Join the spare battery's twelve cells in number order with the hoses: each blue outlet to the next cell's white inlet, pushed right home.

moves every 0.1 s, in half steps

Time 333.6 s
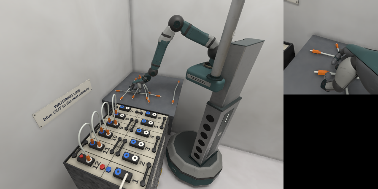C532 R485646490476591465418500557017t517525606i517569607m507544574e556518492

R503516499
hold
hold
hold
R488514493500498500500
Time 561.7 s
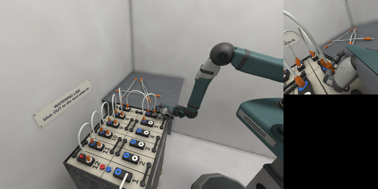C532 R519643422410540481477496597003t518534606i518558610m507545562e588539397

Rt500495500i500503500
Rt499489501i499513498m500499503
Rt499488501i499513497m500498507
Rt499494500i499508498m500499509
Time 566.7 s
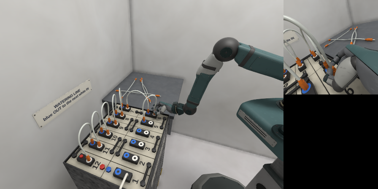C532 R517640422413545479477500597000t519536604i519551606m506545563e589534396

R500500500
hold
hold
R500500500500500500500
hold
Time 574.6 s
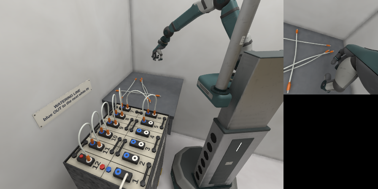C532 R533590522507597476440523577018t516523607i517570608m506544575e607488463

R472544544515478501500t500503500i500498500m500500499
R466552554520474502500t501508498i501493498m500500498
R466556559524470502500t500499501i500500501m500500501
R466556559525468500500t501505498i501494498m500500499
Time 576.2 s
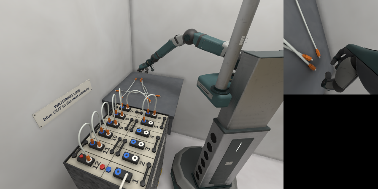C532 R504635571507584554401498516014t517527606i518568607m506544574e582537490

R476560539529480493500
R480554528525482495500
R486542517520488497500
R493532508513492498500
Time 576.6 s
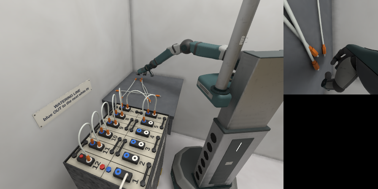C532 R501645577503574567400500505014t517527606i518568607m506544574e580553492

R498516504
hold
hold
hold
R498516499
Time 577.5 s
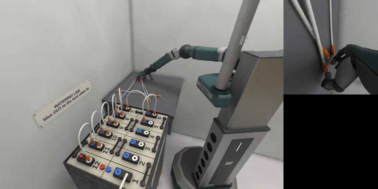C532 R500654577503573568400500504014t517527606i518568607m506544574e580563492

R501518498
R500508500
hold
hold
Rt500505500i500495500
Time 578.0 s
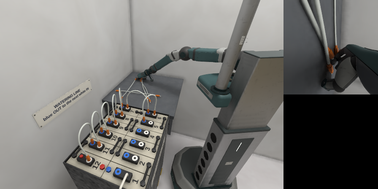C532 R500656577503573568400500504014t517527606i518568607m506544574e580565492

hold
hold
Ri501495500
hold
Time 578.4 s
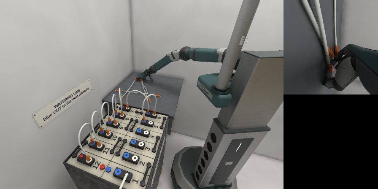C532 R500656577503573568400500504007t517531607i518562608m506544574e580565492

Rt500502500i500495500
Rt501499500i499500500
Rt501507496i501493496m500500499
Rt502514492i503486492m500500497
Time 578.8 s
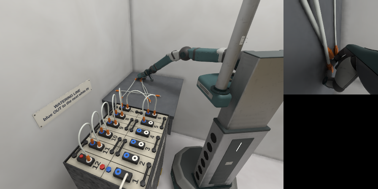C532 R500656577503573568400500504005t517532606i518560608m506544574e580565492

Rt502516491i503485490
R500498500t501510495i502490494m500500497
R500494500t501510496i501489495m500500497
R500488500m500500497
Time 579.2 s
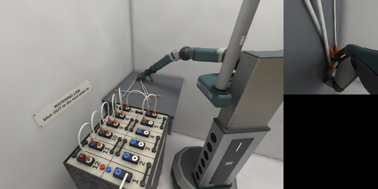C532 R500656577503573568400500504002t518534605i520558607m506544570e580565492

R500482500i501489494m500500497
R502482501
R502488501t501510495m500500497
R502496501
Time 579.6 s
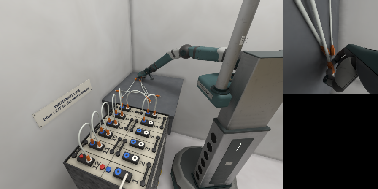C532 R501653577503573568400500504002t518534605i518558608m506544567e580562492

hold
Rm500501497
R500498500
R500490500499504506500
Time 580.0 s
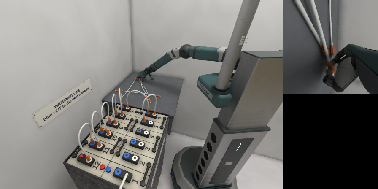C532 R500652577503573568400500504002t518534605i518558608m507545563e580561492

R500480500497510514500
R500468500494514524500
R503462499491518529500
R503458499490520531500
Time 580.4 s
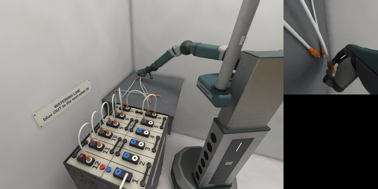C532 R500646577497577564403483515002t518534605i518558608m507545563e580555492

R503460499489518533500
R502462496489518533500
R500462496489516533500
R501462494489516533500
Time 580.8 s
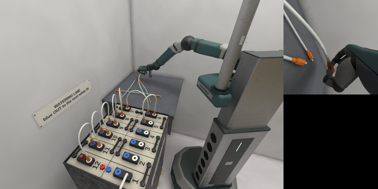C532 R500638576486579559412463529002t518534605i518558608m507545563e581548492

R502464492488514535500
R502466492488514535500i502488493
R502464492488512535500
R502466492488512535500
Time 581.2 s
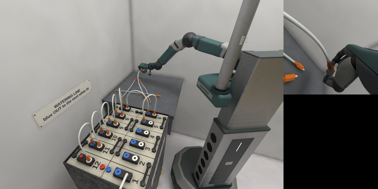C532 R500631574472579554427446541002t518534605i518558608m507545563e582542492

R500466491487510536500
R500468491487510536500
R502466492487508536500
R502466492487508536500
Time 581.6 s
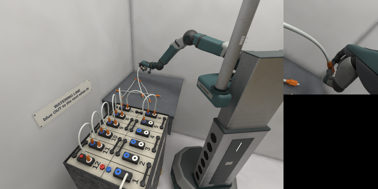C532 R499623572455574550445433551002t518534605i518558608m507545563e583539491

R503466490487506536500
R501468489485506535500
R500468491485504535500
R501464489487504536500
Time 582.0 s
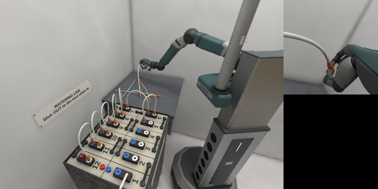C532 R499616569439565544465427559002t518534606i518558608m507545563e583536491

R501458485486502538500
R502442476486500538500
R505428466487498536500t500510496i503488492
R505412457488496530500t500511495i503487491
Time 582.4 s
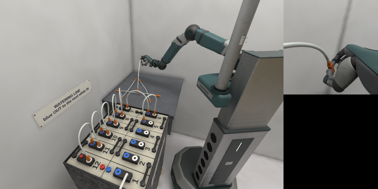C532 R499603564423551539484427566002t518534606i518558608m507545563e584531489

R506406451489494524500t501514493i504484489
R505404444492494519500t502517491i504482487
R510410435494492515500t502519489i505480485
R516422424493492512500t502521487i505478483
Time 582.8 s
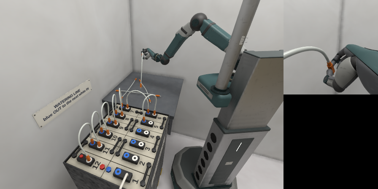C532 R501584551416543532491429569002t517534606i518558608m507545563e588515482

R523436412493490510500t503524485i506477481
R528454402491490509500
R533472397492490507500
R535488394493488505500
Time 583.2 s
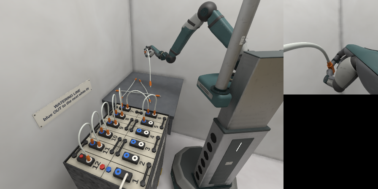C532 R507575531411539524490432573002t517535606i518558608m507545563e593502472

R537496395492488502500
R534500404492490502500
R528500419495490502500
R519502440495492502500
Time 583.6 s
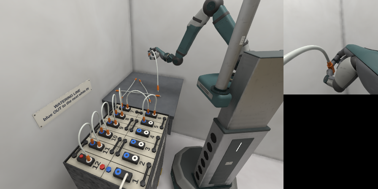C532 R514575513409538516486435575002t517535606i518558608m507545563e596495465

R511502458
R505502478t503522487
R500502491500498500500t502518490i505480485m500501499
Rt501514493i504483488m500501498
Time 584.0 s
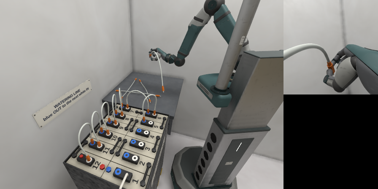C532 R515575509409538514485436575002t517535606i518558608m507545562e596494463

Rt501510495i503487490
Rt501515493i504483488
Rt502517491i505481486m500500501 B495500500
Rt502520489i505479484 B486500501
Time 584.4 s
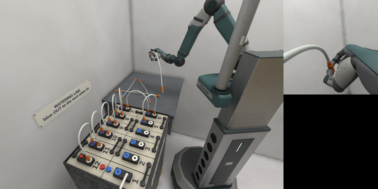C532 R515575509409538514485436575002t517534606i518558608m507546561e596494463

R501498498t503522486i506477481 B476500502
Rt503523486i506477480 B466500504
B457500505
Rt502522487i505478481 B448500505
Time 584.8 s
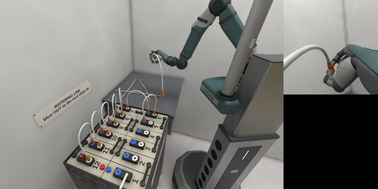C532 R515575493409538514485436575002t518535606i518558608m506546562e597494450

B442500505
Rt503523486i506477480 B436499505
B432499506
B429499504
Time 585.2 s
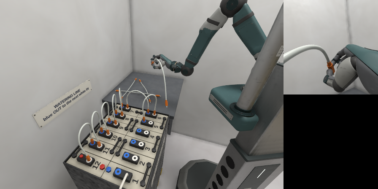C532 R516575464408538512483436575002t518535606i518558608m506546562e599494423

B427500503
Rt503522487i506478481 B427500503
Rt502518490i505480484m500500499 B429500504
Rt501514493i504483487 B432499505
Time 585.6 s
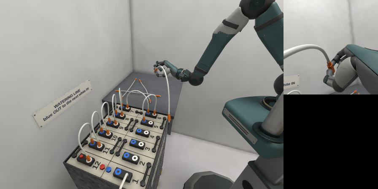C532 R519575433408538512483436575002t518534606i518558608m506546562e601494393

Rt501517491i504481485 B436499505
Rt501514493i504483487 B442500503
Rt501511496i503486490 B449500501
Rt500509497i502488491m500500501 B458500502
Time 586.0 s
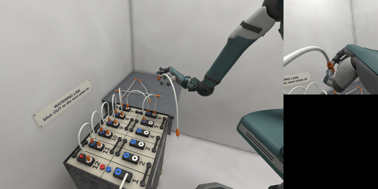C532 R521575409408538511482436575003t517534606i519558608m507546561e604494369

Rt501510496i503486490 B467500503
Rt501510496i502488491 B477500502
B487500501
Rt502510495
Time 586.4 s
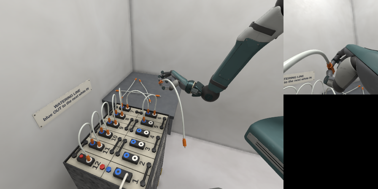C532 R521575400408538510482436574003t516533607i519558607m506546562e605494358

hold
hold
Rt502512494i503487490
Rt502515493i503485489
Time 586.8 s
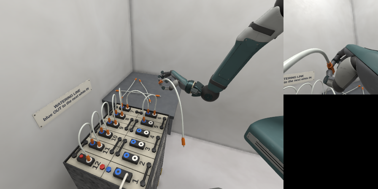C532 R521575400408538510482436574003t517533606i518557607m506546562e605494358

Rt502517491i504482487
Rt501514493i503485489
Rt501511495i502487491
Rt502514493i503485489
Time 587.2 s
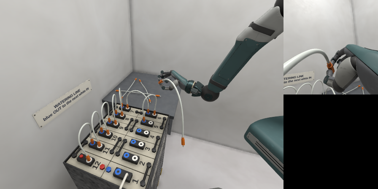C532 R521575400408538510482436575003t517534606i521557607m506546562e605494358

hold
Rt502510496i501488492
Rt502513494i503486490
Rt502516492i504484488
